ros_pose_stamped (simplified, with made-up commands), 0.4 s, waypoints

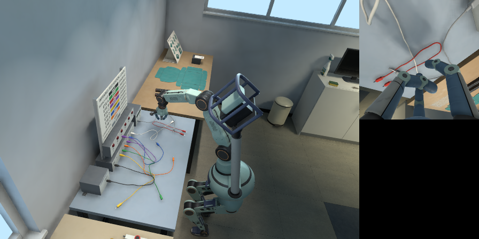R 471 -262 96, 5 -21 -98, 24 -95 22, 32, tips 0 27 107, 20 12 147, -19 11 147. Base. Camera 212 1174 1236, 6 -79 -61, -98 -16 10
pose: {position: {x: 0.4713, y: -0.2616, z: 0.0961}, orientation: {x: 0.986, y: 0.124, z: 0.011, w: 0.109}}
gripper: {position: 0.0319}
thumb: {thumb_x: 0.0000, thumb_y: 0.0268, thumb_z: 0.1074}
index: {index_x: 0.0195, index_y: 0.0115, index_z: 0.1466}
middle: {middle_x: -0.0194, middle_y: 0.0113, middle_z: 0.1468}
base: {forward: 0.0000, left: 0.0000, turn_left: 0.000}

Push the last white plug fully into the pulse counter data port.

pose: {position: {x: 0.4230, y: -0.3265, z: 0.0824}, orientation: {x: 0.973, y: -0.154, z: -0.048, w: 0.166}}
index: {index_x: 0.0195, index_y: 0.0118, index_z: 0.1471}
middle: {middle_x: -0.0196, middle_y: 0.0114, middle_z: 0.1470}
